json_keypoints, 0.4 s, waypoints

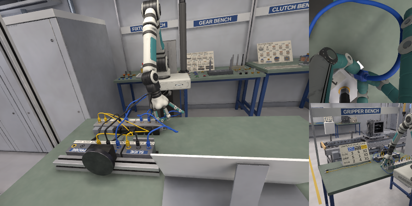R 459 37 55, 2 25 -97, 100 -7 0, 11, tips 0 -15 132, 99 -32 141, 8 11 131, -4 12 131, -98 -35 140. Base. Camera 1152 87 473, -90 -14 -41, -10 99 -11
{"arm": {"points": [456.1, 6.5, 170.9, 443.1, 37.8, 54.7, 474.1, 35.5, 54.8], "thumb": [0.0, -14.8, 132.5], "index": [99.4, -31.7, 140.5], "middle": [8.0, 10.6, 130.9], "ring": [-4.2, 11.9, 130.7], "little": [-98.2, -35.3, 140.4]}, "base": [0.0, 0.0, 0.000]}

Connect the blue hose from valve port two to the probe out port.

{"arm": {"points": [458.2, 5.2, 171.9, 450.8, 35.7, 55.7, 470.7, 34.5, 55.8], "thumb": [0.0, -3.6, 123.5], "index": [99.6, -32.2, 140.5], "middle": [2.9, 3.6, 124.9], "ring": [-2.2, 4.0, 125.0], "little": [-99.0, -32.5, 140.9]}, "base": [0.0, 0.1, 0.000]}
